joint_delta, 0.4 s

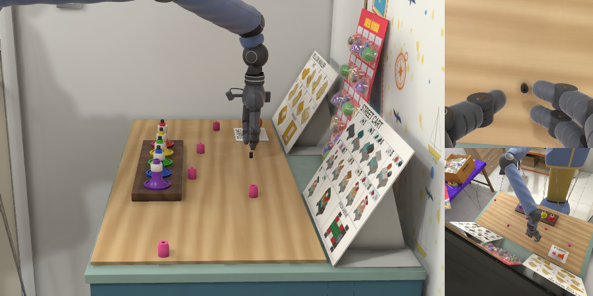R joints 96 19 -119 70 -67 15 64, 934 -138 70, -1 0 -100, 21 98 0, 27, tips 0 -26 177, 15 24 178, -15 24 178. Torso joints 780. Base. Camera 317 -2031 695, 25 92 -31, 96 -26 1

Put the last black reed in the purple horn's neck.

R494494501488506491506501t500500500i500500500m500500500 B500500500
